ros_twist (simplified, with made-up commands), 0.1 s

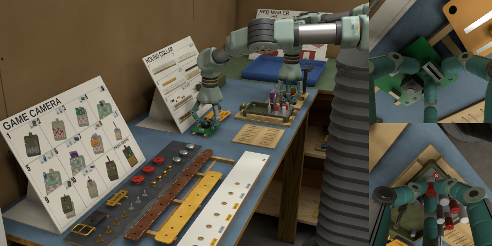R 373 -44 70, -1 -1 -100, -27 96 -1, 9, tips 0 -12 146, 11 6 146, -11 6 146. L 614 182 15, 0 0 -100, -20 -98 0, 31, tips 0 24 133, 20 -12 133, -20 -12 133. Base. Camera 70 1642 663, 37 -85 -38, -92 -40 0

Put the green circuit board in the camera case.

right_twist: {linear: {x: 0.000, y: 0.000, z: 0.000}, angular: {x: 0.00, y: 0.00, z: 0.00}}
right_gripper: {position: 0.000}
right_thumb: {thumb_x: 0.000, thumb_y: 0.000, thumb_z: 0.000}
right_index: {index_x: 0.000, index_y: 0.000, index_z: 0.000}
right_middle: {middle_x: 0.000, middle_y: 0.000, middle_z: 0.000}
left_twist: {linear: {x: 0.000, y: 0.000, z: 0.000}, angular: {x: 0.00, y: 0.00, z: 0.00}}
left_gripper: {position: 0.031}
left_thumb: {thumb_x: 0.000, thumb_y: 0.000, thumb_z: 0.000}
left_index: {index_x: 0.000, index_y: 0.000, index_z: 0.000}
left_middle: {middle_x: 0.000, middle_y: 0.000, middle_z: 0.000}
cmd_vel: {linear: {x: 0.000, y: 0.000}, angular: {z: 0.00}}
